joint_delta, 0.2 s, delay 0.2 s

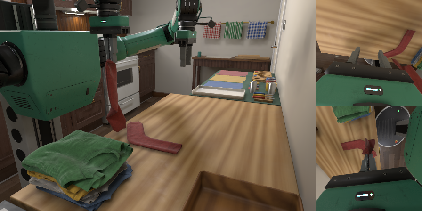R joints 129 24 -89 120 -51 87 5, 349 -24 277, 0 0 -100, -100 1 0, 3. L joints 110 54 -85 113 110 -105 62, 492 260 239, 0 -1 -100, 0 -100 1, 56. Torso joints 502. Base. Camera 773 -576 352, -41 85 -32, 90 43 -1

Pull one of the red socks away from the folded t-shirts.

R513470504486513490514497 B500500500
